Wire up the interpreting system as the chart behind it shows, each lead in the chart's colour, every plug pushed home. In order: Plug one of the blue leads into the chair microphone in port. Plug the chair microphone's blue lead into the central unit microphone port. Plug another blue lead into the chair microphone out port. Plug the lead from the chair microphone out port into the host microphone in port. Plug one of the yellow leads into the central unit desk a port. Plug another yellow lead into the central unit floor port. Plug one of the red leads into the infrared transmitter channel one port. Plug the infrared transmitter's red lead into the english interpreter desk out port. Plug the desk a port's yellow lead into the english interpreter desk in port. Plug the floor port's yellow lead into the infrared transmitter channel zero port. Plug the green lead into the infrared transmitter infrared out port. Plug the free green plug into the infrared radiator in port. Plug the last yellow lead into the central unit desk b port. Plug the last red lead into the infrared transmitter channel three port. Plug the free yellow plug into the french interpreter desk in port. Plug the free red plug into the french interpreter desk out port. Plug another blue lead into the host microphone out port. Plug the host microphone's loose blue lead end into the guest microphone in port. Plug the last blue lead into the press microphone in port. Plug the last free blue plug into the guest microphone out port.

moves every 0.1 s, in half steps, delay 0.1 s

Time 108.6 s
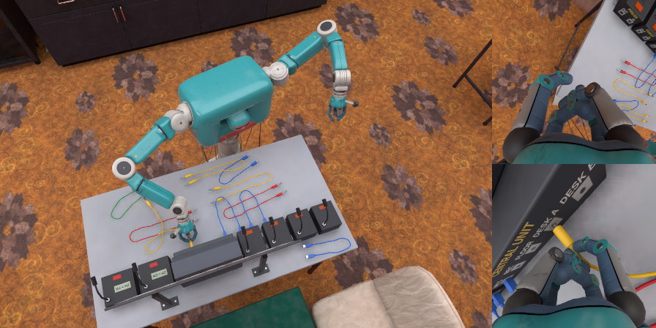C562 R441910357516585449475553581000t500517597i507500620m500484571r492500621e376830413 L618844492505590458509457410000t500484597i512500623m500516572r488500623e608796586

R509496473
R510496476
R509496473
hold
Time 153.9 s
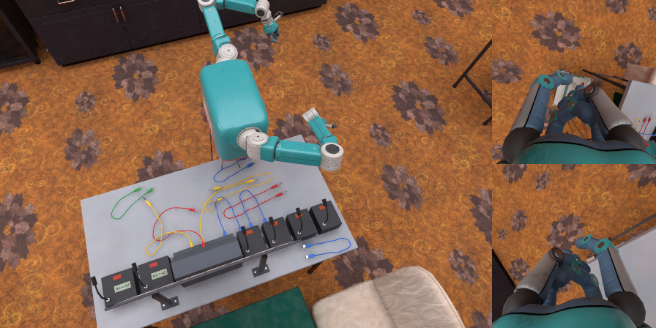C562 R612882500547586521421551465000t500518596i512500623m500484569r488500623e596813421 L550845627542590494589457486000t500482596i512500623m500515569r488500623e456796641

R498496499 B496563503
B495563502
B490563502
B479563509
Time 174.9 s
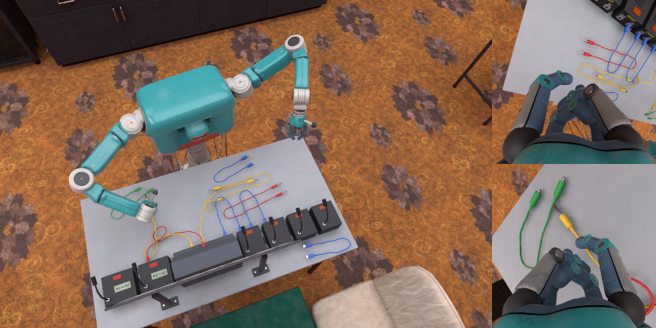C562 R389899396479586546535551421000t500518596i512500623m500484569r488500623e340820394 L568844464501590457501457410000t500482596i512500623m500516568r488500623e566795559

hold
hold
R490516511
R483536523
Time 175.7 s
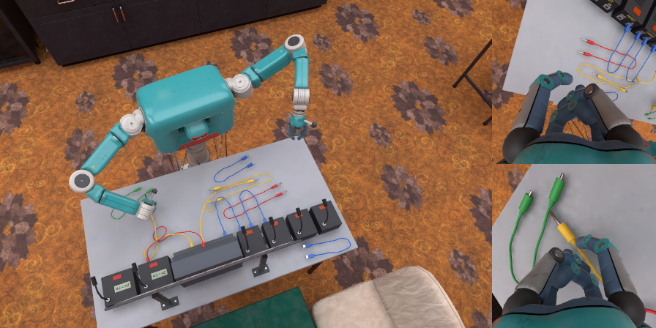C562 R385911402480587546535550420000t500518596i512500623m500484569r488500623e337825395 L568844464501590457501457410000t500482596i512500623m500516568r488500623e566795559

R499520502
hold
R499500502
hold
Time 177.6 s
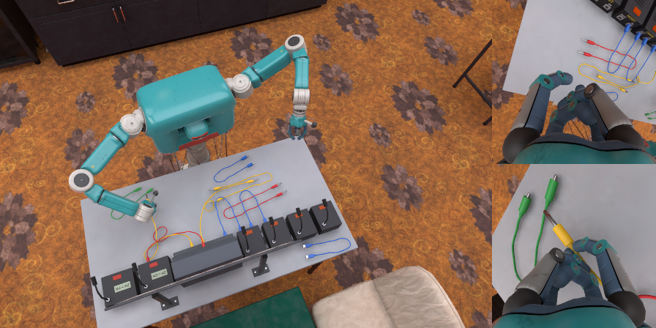C562 R387906398485587547524550417000t500518596i507500621m500484569r492500621e337824396 L568844464501590457501457410000t500482596i512500623m500516568r488500623e566795559

R509464480500570500500
R507470481502574501500
R505474480502576501500
R506476478500576500500
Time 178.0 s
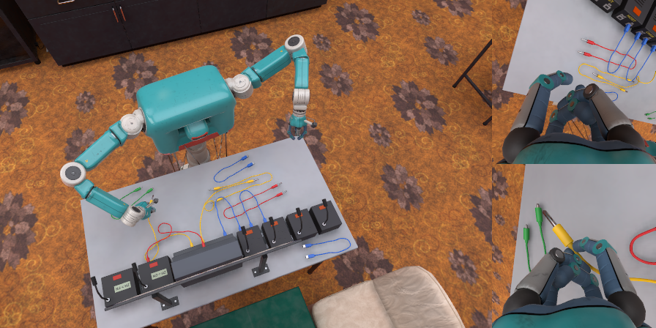C562 R390899393511587549479550416000t500518596i507500621m500484569r492500621e330818400 L568844464501590457501457410000t500482596i512500623m500516568r488500623e566796559

R506476478500576500500
R507478477500576500500
R507482475500576500500
R506488472500576500500
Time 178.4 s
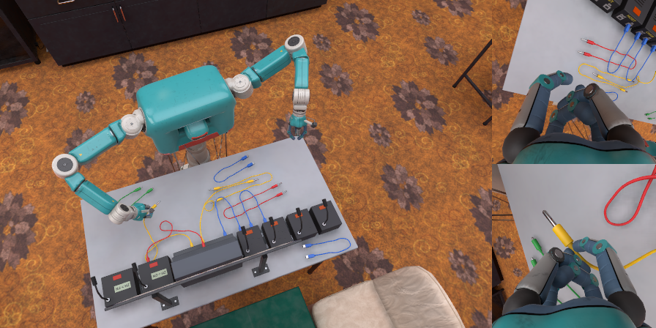C562 R392894388536587535437550441000t500518596i507500621m500484568r492500621e323814407 L568844464501590457501457410000t500482596i512500623m500516568r488500623e566795559

R506490472498574499500
R505494471498574499500e484478524
R505496471500576500500
R506498472500572500500
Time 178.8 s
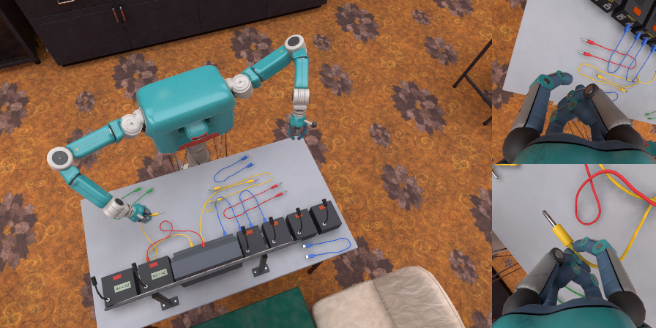C562 R393893381549586509415550484000t500518596i507500621m500484569r492500621e318810413 L567844464501590457500457410000t500482596i512500623m500516568r488500623e566796559

R506502474500568500500
R505504476500564500500
R506504478500558500500
R507506481500554500500
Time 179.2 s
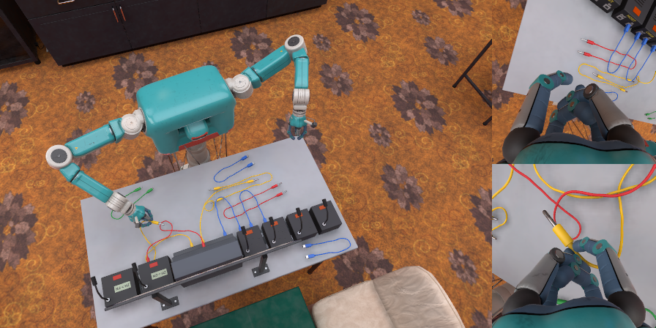C562 R395894375548586485418551526000t500518596i507500621m500484569r492500621e317808415 L568844464501590457500457410000t500482596i512500623m500516568r488500623e566796559

R505508480500556500500e505520489
R505510480500558500500e503536488
R506512478498562499500e505546485 Lm500500507
R507514475497568501500
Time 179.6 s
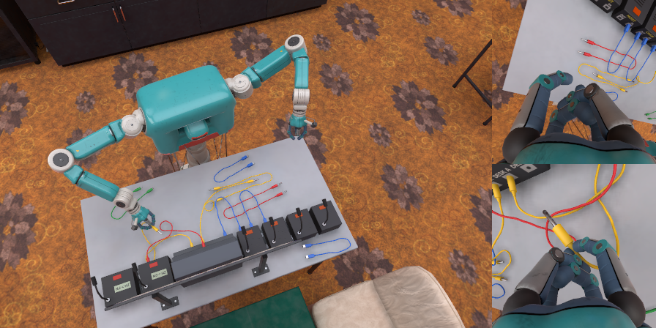C562 R396896370538586467435551557000t500518596i507500621m500484568r492500621e318812413 L568844464501590457501457410000t500482596i512500623m500516568r488500623e566796559

R512522470497570501500
R515534463498560499500
R514544460498542499500
R510544465500522500500
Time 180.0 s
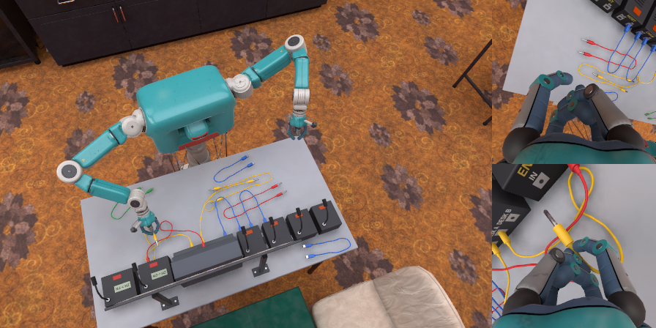C562 R398903362520586452467552579000t500518596i507500621m500484569r492500621e323824406 L568844464501590457501457410000t500482596i512500623m500516568r488500623e566796560

R507532475
R503516488
hold
hold
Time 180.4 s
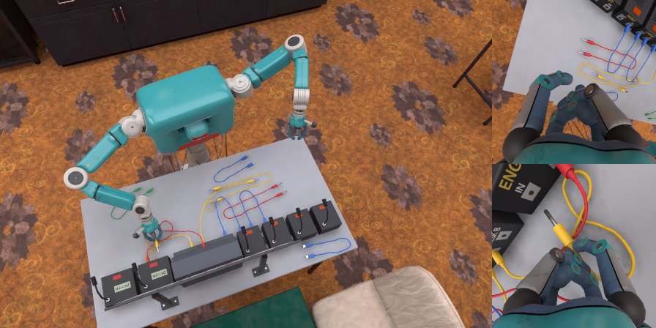C562 R400909358517586451471551581000t500518596i507500621m500484569r492500621e328831402 L568844464501590457501457410000t500482596i512500623m500516568r488500623e566796560

R504500486496498498500
R512502470493498497500
R514502467
R510500474
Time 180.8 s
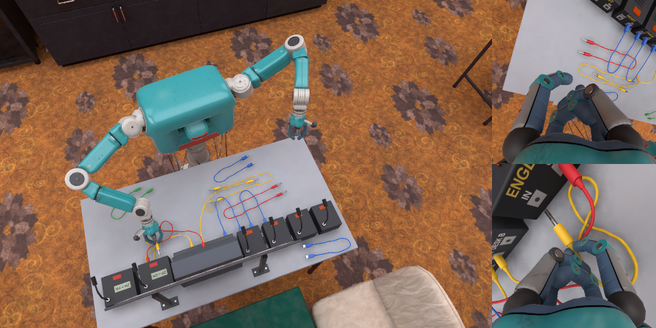C562 R401910354518584449471554579000t500518596i507500621m500484568r492500621e329832401 L568844464501590457501457410000t500482596i512500623m500516568r488500623e566796559

R505496485
R502496496
hold
hold
R500500500498500499500
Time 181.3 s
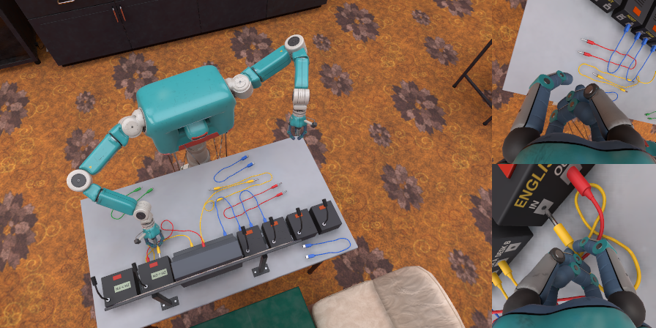C562 R402909351518584449471554579000t500518596i507500621m500484569r492500621e331833400 L568844464501590457501457410000t500482596i512500623m500516568r488500623e566796559

R501500498496500498500
R500498496
R501498494
R503498493
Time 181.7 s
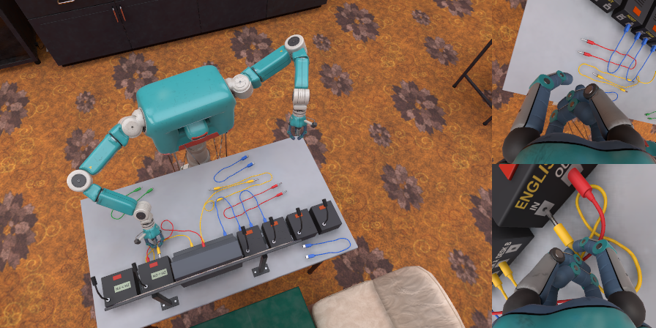C562 R402910350519583448472556578000t500518596i507500621m500484569r492500621e331834400 L568844464501590457501457410000t500482596i512500623m500516568r488500623e566796559

R503498493
R503496493e507496494
R503496495e507494494
hold
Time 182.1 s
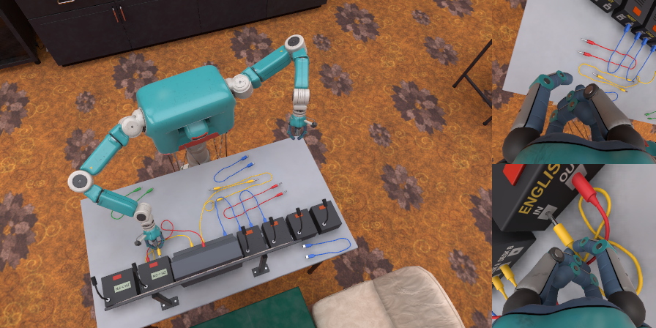C562 R403910348519583448472556578000t500518596i507500621m500484568r492500621e332834400 L568844464501590457501457410000t500482596i512500623m500516568r488500623e566796559

R500498500
hold
hold
R502498490
R507498481
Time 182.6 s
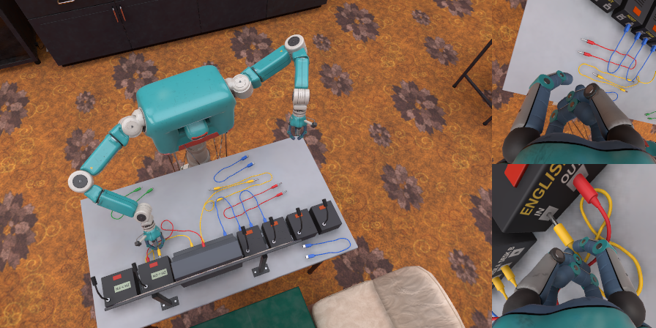C562 R403910348519583448472556578000t500518596i507500621m500484569r492500621e332833399 L568844464501590457501457410000t500482596i512500623m500516568r488500623e566795559

R508496477
R508494473
R508496473
R510494474
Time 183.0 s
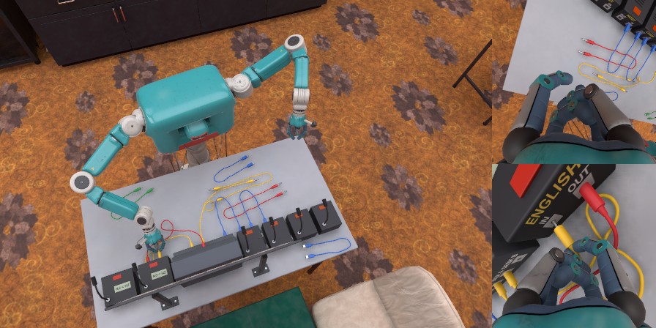C562 R405910345519584448472555579000t500518596i507500620m500484568r492500621e334834398 L567844464501590457500457410000t500482596i512500623m500516568r488500623e566795559

R510494469
R512494466
R511498472
R511496472
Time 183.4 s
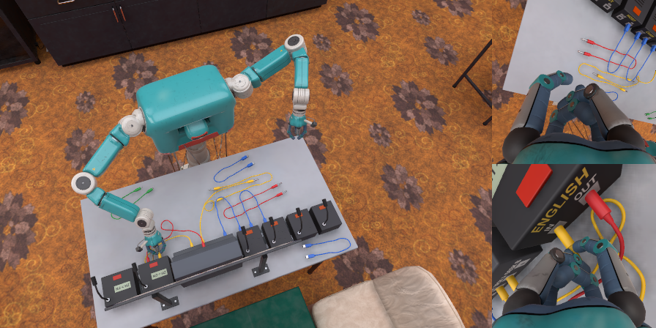C562 R405910342519584448472555579000t500518596i507500620m500484569r492500621e336834397 L567844464501590457500457410000t500482596i512500623m500516568r488500623e566795560

R510496474
hold
R507496481
R505496489
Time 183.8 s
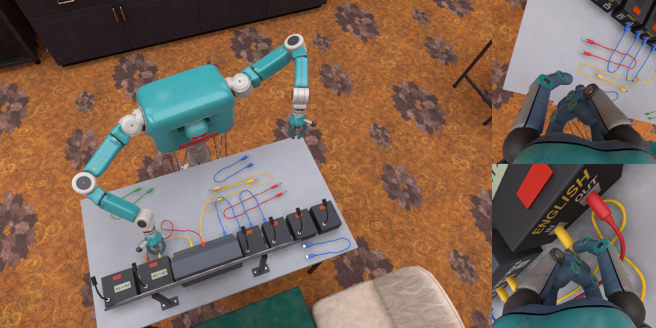C562 R405910342518584449471554579000t500518596i507500619m500484569r492500621e337835397 L567844465501590457500457410000t500482596i512500623m500516568r488500623e566795560

R503496495
R500496500
R499496502
hold
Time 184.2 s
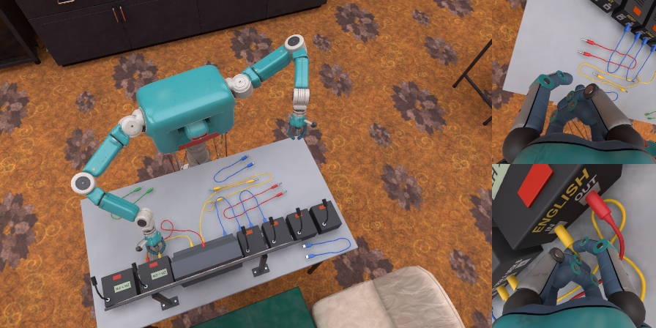C562 R405910342519583448472556578000t500518596i507500620m500484568r492500621e336835397 L568844464501590457501457410000t500482596i512500623m500516568r488500623e566795559

Ri491500495
hold
Ri506500500r495500499
Rr493500500
Ri507500500
R500498500i507500501r494500500
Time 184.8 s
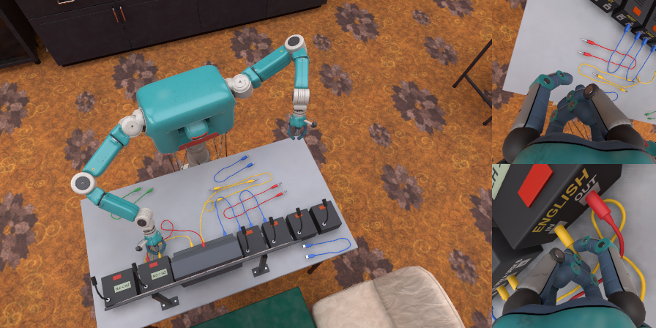C562 R405910342519583448472556578000t500518596i510500620m500484569r489500620e335835397 L568844464501590457500457410000t500482596i512500623m500516568r488500623e566795559

Ri502500502r499500501
Ri498500502r502500502
Ri496500501r505500501
Ri497500501r503500501
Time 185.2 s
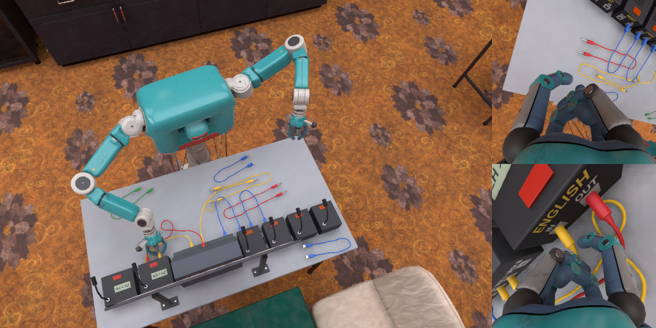C562 R405910342519583448472556578000t500518596i514500622m500484569r485500622e335835397 L568844464501590457501457410000t500482596i512500623m500516568r488500623e566795559

Ri499500501
Rr500500501
hold
hold
R498474510m500500507
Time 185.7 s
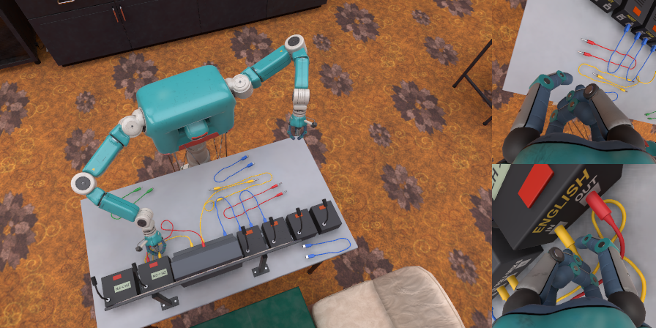C562 R405910342519583448472556578000t500518596i512500623m500484568r488500623e335835397 L568844464501590457501457410000t500482596i512500623m500516568r488500623e566795559

R495448520500498500500
R500426533500496500500e475450510
R512418550502490501500e481444509
R538428564502480501500
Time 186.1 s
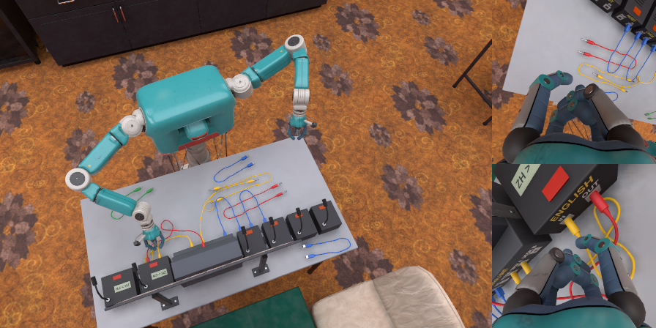C562 R406898347520583448470556577000t500518596i512500623m500484568r488500623e332828399 L567844464501590457500457410000t500482596i512500623m500516568r488500623e566795559

R564450576502468501500
R582470580502460501500
R589488579502456501500
R591494578502456501500e547510471
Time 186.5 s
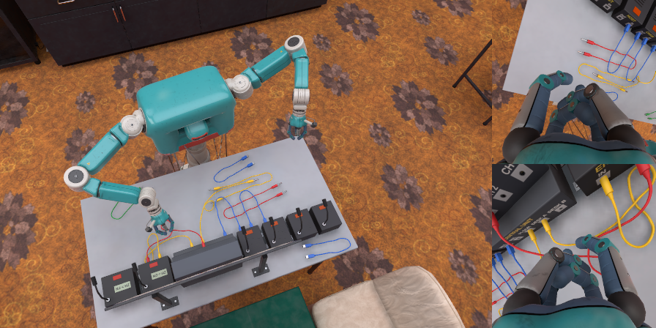C562 R420889364532584455451555568000t500518596i512500623m500484568r488500623e333824398 L568844464501590457500457410000t500482596i512500623m500516567r488500623e566796559

R591496578502456501500
R591494578502454501500
R591496578502454501500
R592494577502456501500e577514472
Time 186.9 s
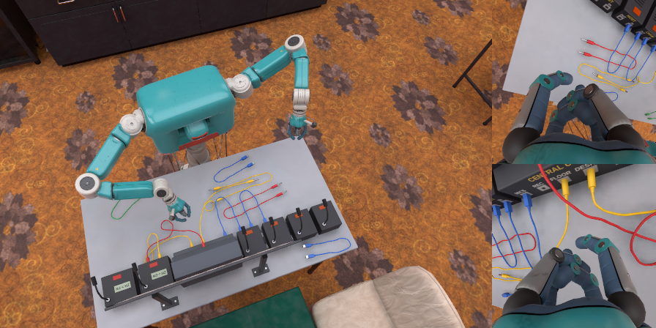C562 R441889381544585469431553548000t500518596i512500623m500484568r488500623e345827391 L568844464501590457501457410000t500482596i512500623m500516568r488500623e566796559

R591494578501456503500e585506474
R591492578501454503500e590504478
R591494578502454501500e594504484
R592494577502456501500
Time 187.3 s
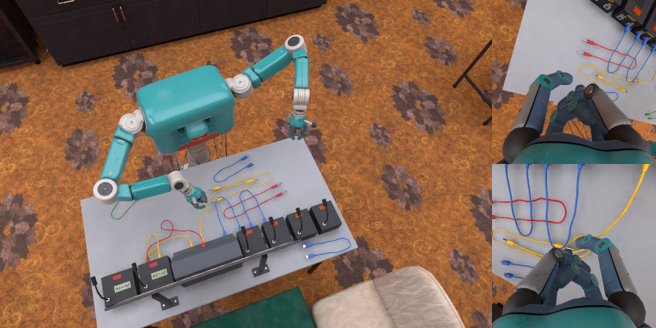C562 R461888398550586486417552523000t500518596i512500623m500484568r488500623e363829386 L568845464501590457501457410000t500482596i512500623m500516568r488500623e566796559

R592494577500456500500
R591494578500456500500
R591498578499456502500
R590510576499460502500e607506522
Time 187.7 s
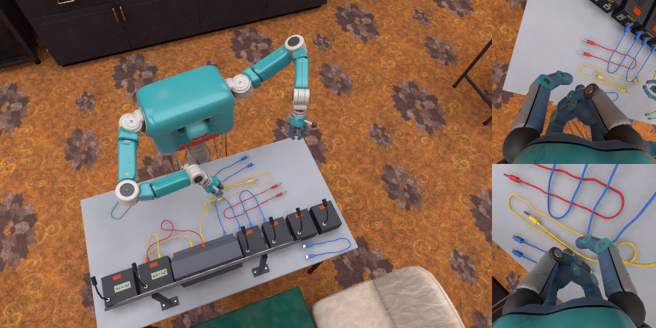C562 R481887416551586503414551494000t500518596i512500623m500484568r488500623e385830385 L568844464501590457501457410000t500482596i512500623m500516568r488500623e566796559

R585526573500468500500e601516530
R570546562500480500500e584530533
R553558547500490500500
R534554531
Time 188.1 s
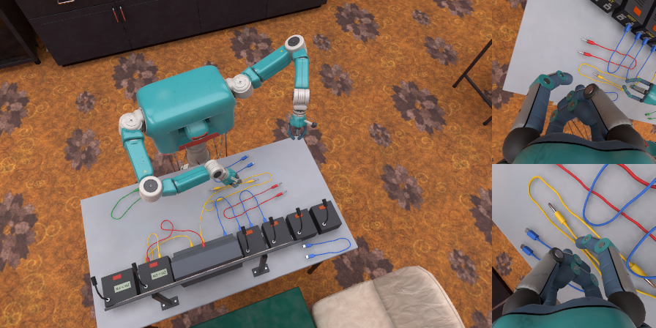C562 R498895430548587513416549477000t500518596i512500623m500484568r488500623e407833391 L568845464501591457501457410000t500482596i512500623m500516568r488500623e566796559

R522540519
R511522510
hold
hold
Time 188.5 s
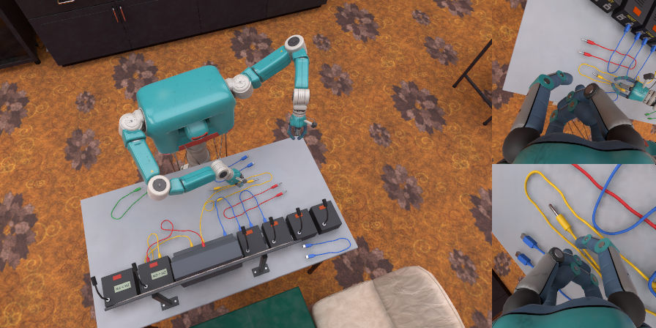C562 R503903434548587514417550476000t500518596i512500623m500484568r488500623e414840396 L568844464501590457501457410000t500482596i512500623m500516567r488500623e566796559

hold
hold
R512510508
R524526514
R531538514
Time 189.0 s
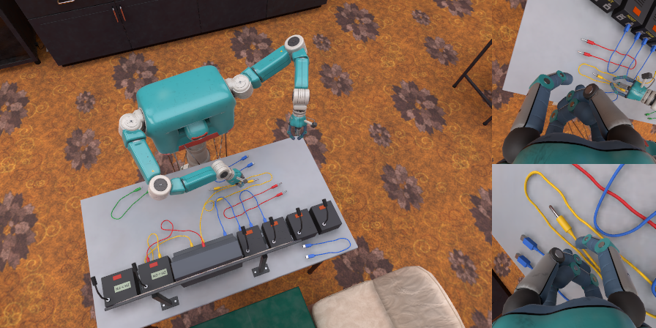C562 R504905435548587514417550476000t500518596i512500623m500484568r488500623e414841396 L567844464501590457500457410000t500482596i512500623m500516568r488500623e566796559

R529542514
R515538509501500498500
R505528504
R499516502
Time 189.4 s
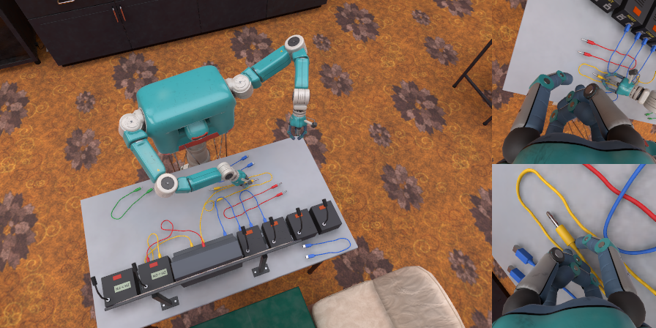C562 R509914437548586514417550476000t500518596i512500623m500484568r488500623e420847401 L568844464501590457501457410000t500482596i512500623m500516567r488500623e566796559

R500504500
hold
Ri499500500r501500500
hold
